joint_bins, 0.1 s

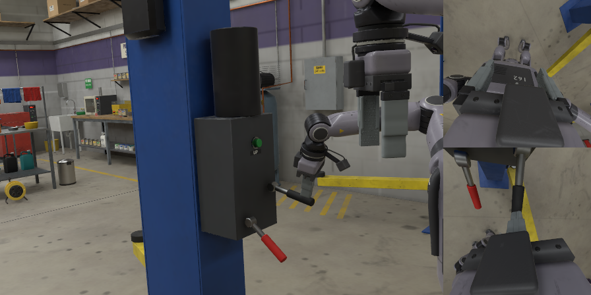R joints 37 119 -38 108 -91 79 -150, 291 -618 1081, 11 -39 -91, -47 -83 30, 0. L joints 155 4 -102 75 -26 102 -109, 277 -6 1305, 0 0 -100, 0 -100 0, 94. Torso joints 389. Camera 472 609 1401, 4 -99 -15, -100 -3 -6

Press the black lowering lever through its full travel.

128 128 129 128 128 129 128 14 128 128 128 128 128 128 128 255 128
